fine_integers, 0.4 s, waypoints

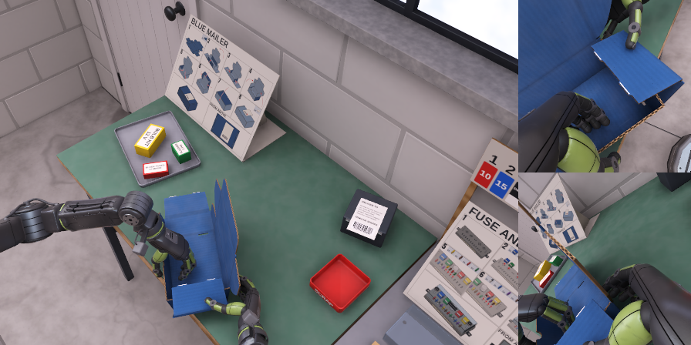R 527 -87 918, -21 94 -28, 97 16 -19, 71, tips 16 3 124, 21 90 125, 4 89 125, -12 90 121, -28 91 108. L 464 50 888, -35 -2 -93, -75 60 27, 41, tips 16 -24 123, 21 -78 125, 4 -82 125, -13 -83 122, -28 -84 110. Base. Camera 236 -541 2012, 43 47 -77, 74 -67 0
52735,-8708,91794,-13459,-13820,-7895,7118,1589,320,12445,2121,8950,12516,436,8926,12510,-1228,8971,12118,-2754,9133,10848,46399,5037,88833,12565,-25046,-2087,4137,1581,-2353,12301,2069,-7752,12524,403,-8228,12492,-1258,-8329,12167,-2754,-8435,10953,0,0,0

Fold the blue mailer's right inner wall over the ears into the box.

52691,-8678,91418,-13489,-13898,-7934,5609,627,788,12374,2061,9001,12514,438,8947,12512,-1224,8992,12118,-2805,9189,10803,46179,5184,88932,13427,-25338,-2058,4133,1482,-2053,12395,2072,-7441,12521,399,-7848,12501,-1257,-7670,12172,-2753,-7865,10951,-8,11,5
